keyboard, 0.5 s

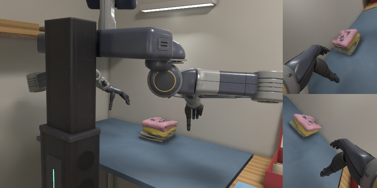R 240 297 1092, 7 97 22, 28 -23 93, 96, tips 15 -12 123, 21 106 124, 4 106 125, -13 107 122, -28 104 102. L -120 296 1407, 20 97 10, -88 22 -42, 96, tips 15 12 123, 21 -106 124, 4 -106 126, -13 -107 122, -28 -105 102. Base. Camera 484, 1 16 99, 100 -4 0

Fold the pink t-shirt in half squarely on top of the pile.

R> s33 i1 L> a20 s13 i1 l1
